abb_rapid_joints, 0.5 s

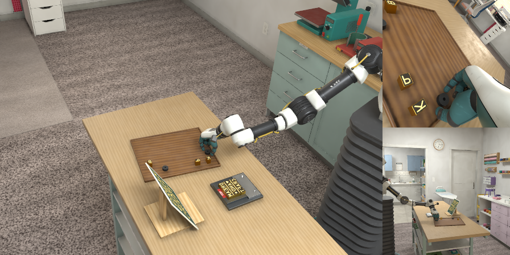R joints 38 23 44 -18 -71 75, 522 -558 21, 0 0 -100, 12 -99 0, 20, tips 15 22 124, 15 71 125, 6 44 75, -10 40 66, -21 39 60. Torso joints 433. Base. Camera 1542 356 1204, -56 -56 -61, -73 68 4
MoveAbsJ [37.9,22.9,43.5,-18.0,-71.1,74.7], vmax, fine, tool0;
g_MoveTo 20.1;
Set_thumb [14.9,22.4,124.3];
Set_index [15.0,71.0,125.5];
Set_middle [6.1,43.8,74.5];
Set_ring [-9.8,40.2,65.9];
Set_little [-21.4,39.2,59.8];
Set_torso [433.5];
Set_base [0.0,0.0,0.0];

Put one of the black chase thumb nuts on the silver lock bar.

MoveAbsJ [37.8,22.7,43.2,-18.2,-70.8,75.0], vmax, fine, tool0;
g_MoveTo 11.8;
Set_thumb [14.9,28.3,124.3];
Set_index [15.0,66.0,125.5];
Set_middle [6.0,43.8,74.6];
Set_ring [-9.8,40.7,65.8];
Set_little [-21.2,39.3,59.8];
Set_base [0.0,0.1,0.0];
